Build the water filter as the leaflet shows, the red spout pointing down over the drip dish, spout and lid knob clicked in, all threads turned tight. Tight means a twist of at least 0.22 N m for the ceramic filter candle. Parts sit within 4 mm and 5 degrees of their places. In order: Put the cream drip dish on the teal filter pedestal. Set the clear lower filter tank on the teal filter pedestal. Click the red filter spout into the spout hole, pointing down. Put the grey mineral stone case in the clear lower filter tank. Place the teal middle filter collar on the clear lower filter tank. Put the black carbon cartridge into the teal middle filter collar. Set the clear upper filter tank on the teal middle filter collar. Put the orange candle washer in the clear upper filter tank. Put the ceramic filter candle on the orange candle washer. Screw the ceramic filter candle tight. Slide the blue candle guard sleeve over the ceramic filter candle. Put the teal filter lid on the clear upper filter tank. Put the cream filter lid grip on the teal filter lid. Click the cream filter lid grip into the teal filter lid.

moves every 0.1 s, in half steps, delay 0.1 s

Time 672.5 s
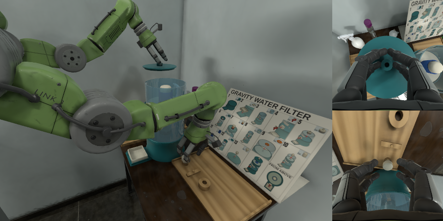C525 R522599365487598516422500438041t518472646i518528647m482529646r482471646e467533310 L493522444557581511520500402000t519506646i518493646m482478646r482519646e409515395

hold
hold
hold
hold
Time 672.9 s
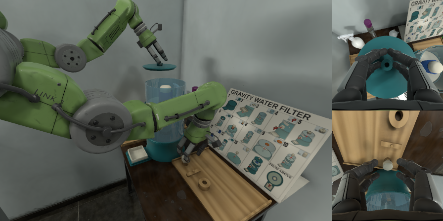C525 R522599365487598516422500438041t518472646i518528647m482529646r482471646e467533310 L493522444557581511520500402000t519506646i518493646m482478646r482519646e409515395

hold
hold
hold
hold
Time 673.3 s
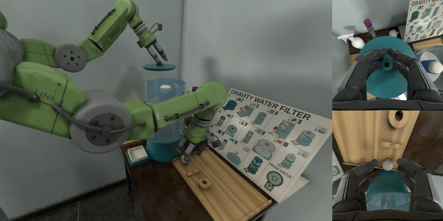C525 R522599365487598516422500438041t518472646i518528647m482529646r482471646e467533310 L493522444557581511520500402000t519506646i518493646m482478646r482519646e409515395

hold
hold
hold
hold
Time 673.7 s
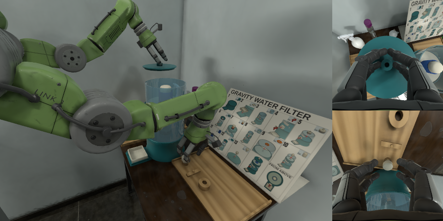C525 R522599365487598516422500438041t518472646i518528647m482529646r482471646e467533310 L493522444557581511520500402000t519506646i518493646m482478646r482519646e409515395

hold
hold
hold
hold
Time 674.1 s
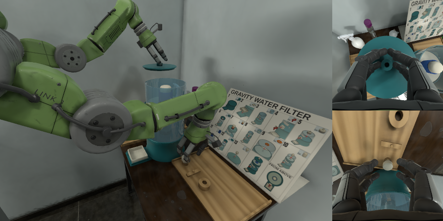C525 R522599365487598516422500438041t518472646i518528647m482529646r482471646e467533310 L493522444557581511520500402000t519506646i518493646m482478646r482519646e409515395

hold
hold
hold
hold
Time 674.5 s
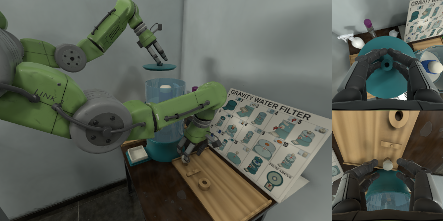C525 R522599365487598516422500438041t518472646i518528647m482529646r482471646e467533310 L493522444557581511520500402000t519506646i518493646m482478646r482519646e409515395

hold
hold
hold
hold
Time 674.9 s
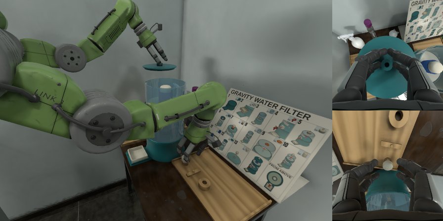C525 R522599365487598516422500438041t518472646i518528647m482529646r482471646e467533310 L493522444557581511520500402000t519506646i518493646m482478646r482519646e409515395

hold
hold
hold
hold
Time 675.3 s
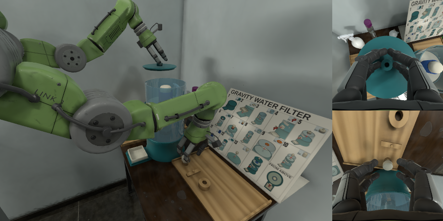C525 R522599365487598516422500438041t518472646i518528647m482529646r482471646e467533310 L493522444557581511520500402000t519506646i518493646m482478646r482519646e409515395

hold
hold
hold
hold
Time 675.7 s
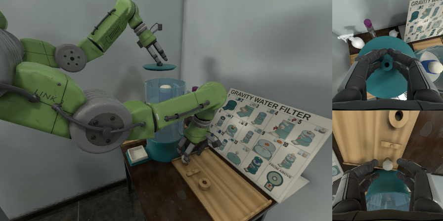C525 R522599365487598516422500438041t518472646i518528647m482529646r482471646e467533310 L493522444557581511520500402000t519506646i518493646m482478646r482519646e409515395

hold
hold
hold
hold
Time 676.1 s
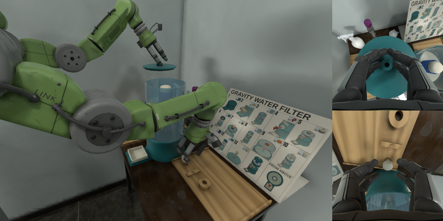C525 R522599365487598516422500438041t518472646i518528647m482529646r482471646e467533310 L493522444557581511520500402000t519506646i518493646m482478646r482519646e409515395

hold
hold
hold
hold
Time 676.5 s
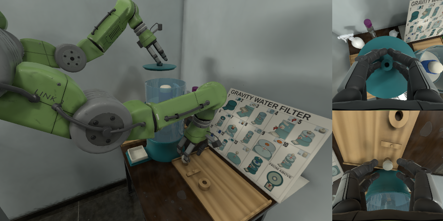C525 R522599365487598516422500438041t518472646i518528647m482529646r482471646e467533310 L493522444557581511520500402000t519506646i518493646m482478646r482519646e409515395

hold
hold
hold
hold
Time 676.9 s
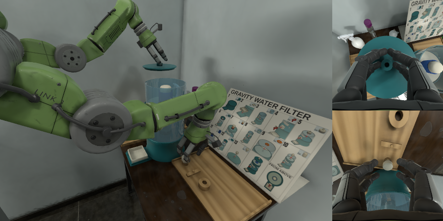C525 R522599365487598516422500438041t518472646i518528647m482529646r482471646e467533310 L493522444557581511520500402000t519506646i518493646m482478646r482519646e409515395

hold
hold
hold
hold
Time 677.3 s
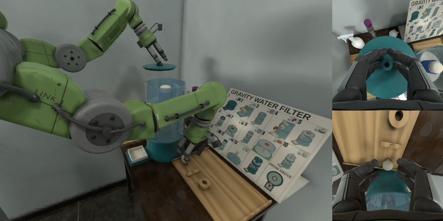C525 R522599365487598516422500438041t518472646i518528647m482529646r482471646e467533310 L493522444557581511520500402000t519506646i518493646m482478646r482519646e409515395

R497512499 L499498487
R496526502 L501498471
R494540502 L506500446503500501500
R496546502 L510502424505500502500
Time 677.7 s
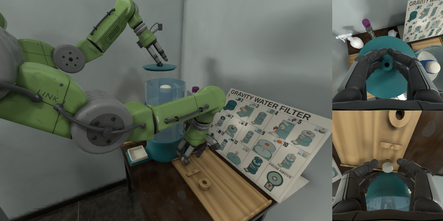C525 R522603365487598516422500438041t518472646i518528647m482529646r482471646e467534311 L494522440557581512520500402000t519506646i518493646m482478646r482519646e408515394

R498536501 L514502403505500502500
R496520502t500502500i500497500m500498500r500502500 L515502390504500500500
R498508501t500504500i500494500m500495500r500504500 L515500390504502500500
R497504499t500504500r500504500 L514500397503502501500e499510461
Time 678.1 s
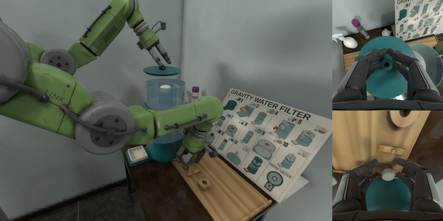C525 R522610366487598516422500438039t518473646i518527647m482528646r482472646e468535311 L497523419557581515520504402000t519506646i518493646m482478646r482519646e407518383

Rt500504500i500494500m500495500r500504500 L511502411503500501500e502508469
Rt500504500m500495500r500504500 L510504424e502506473
Rt500504500r500504500 L507508443e499504481
Rt500508497i500486495m500487496r500513496 L503512464e497506488
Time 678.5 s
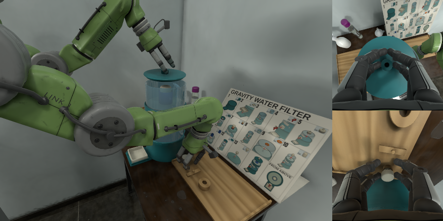C525 R522610366487598516422500438027t518478646i518521647m482522647r482477646e468536311 L500524400556581517520507402000t519506646i518493646m482478646r482519646e407520375

Rt500518492i500471486m500472487r500528488e503498501 L499516483e498510494
Rt500522489i500466481m500464481r500535482 L497518493
Rt500493504i500513505m500500501r500501501 L498514494
L498508494
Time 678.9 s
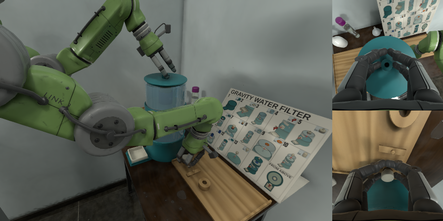C525 R522610366487598516422500438000t518490641i518501639m482520645r482479646e468535311 L501527397556581516520506402000t519506646i518493646m482478646r482519646e405522373

L498502494498500501500
Rr500503500 L498502496496500500500
R497498499 L498502501495500498500
R497492499m500498500r500504500 L497504503493500499500
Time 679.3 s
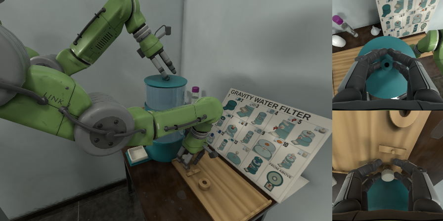C525 R522610366487598516422500438024t518480647i518520647m482522647r482478647e468535311 L501529396556581515520504402000t519506646i518493646m482478646r482519646e405523373

R498478501 L497504503493500499500
R498466501m500497499r500504499 L496504502
R497470499m500496499r500504499 L496504502497500499500
R497480499m500495499 L496502502
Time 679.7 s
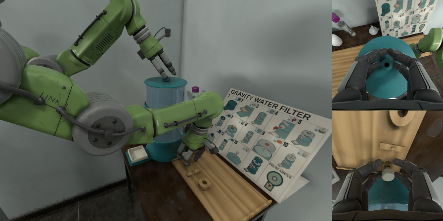C525 R522605366487598516421500438024t518480647i518520647m482523648r482479648e467535311 L501530396557582512520500402000t519506646i518493646m482478646r482519646e404523374

hold
Rm500495498r500505498
Rm500494498
hold
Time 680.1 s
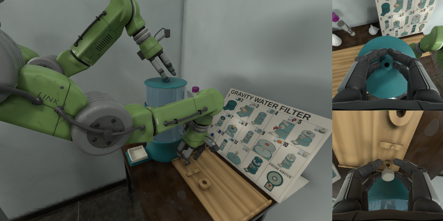C525 R522604366487598516421500438024t518480647i518520647m482522647r482479647e467535311 L501530397557581511520500402000t519506646i518493646m482478646r482519646e404523374

Rm500494498
hold
Rm500493498r500506498
hold
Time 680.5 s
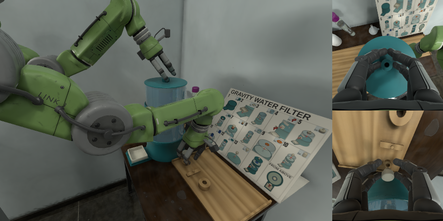C525 R522604366487598516422500438024t518480647i518520647m482522647r482478647e467535311 L501530397557581511520500402000t519506646i518493646m482478646r482519646e404523374

hold
Rm500493498
Rr500507498
hold
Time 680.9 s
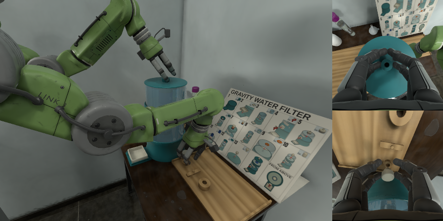C525 R522604366487598516422500438024t518480647i518520647m482522647r482478647e467535311 L501530397557581511520500402000t519506646i518493646m482478646r482519646e404523374

Rm500492498
hold
Rr500508498
hold
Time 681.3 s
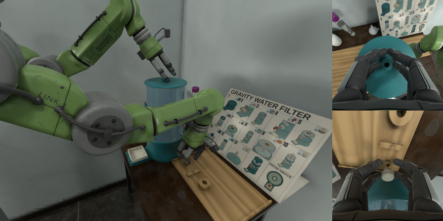C525 R522604366487598516422500438024t518480647i518520647m482521647r482478647e467535311 L501530397557581511520500402000t519506646i518493646m482478646r482519646e404523374

Rm500492497r500508497
Rm500491497
Rr500509497
hold
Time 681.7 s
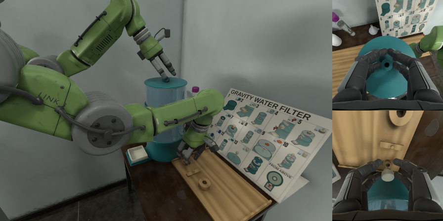C525 R522604366487598516422500438024t518480647i518520647m482521647r482478647e467535311 L501530397557581511520500402000t519506646i518493646m482478646r482519646e404523374

R498476501503504501500 Lt500502500i500500499m500501500r500499500
R500442504504512505500 Lt500517502i500485502m500493501r500509501
R500412506506518508500 L497496499t500530501i500471501m500484501r500518501
R501396508508520510500m500491498r500510498 Lt500530500i500469500m500483500r500520500
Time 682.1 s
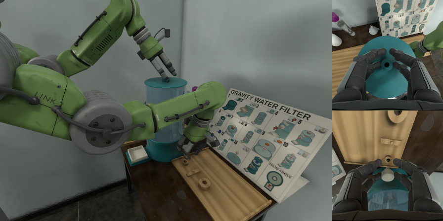C525 R522596367486597519418499443024t518480647i518520647m482521647r482478646e467534310 L501530397557581511520500402014t519516647i518485647m482474647r482524647e404523374

R502388510509522511500 Li500479499
R502388510509522511500m500490498 L497498499t500508499
R502386510509522511500m500490497r500510497
R502386510507522512500
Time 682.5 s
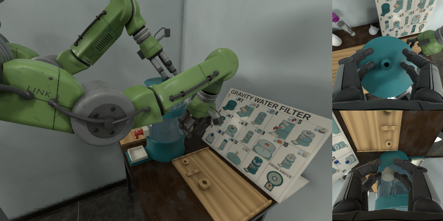C525 R523572369483594528410497457024t518480647i518520647m482521647r482479647e469529310 L501530397557581511520500402064t519541647i518460647m482460647r482540647e404523374

R500386511507522512500m500489497 L490488498
R500388511509524511500 L481472497
R496392512506524510500r500511497 L466466512500502500500
R492398516504526509500m500489496r500511496e512452508 L449470534499504498500e492494508
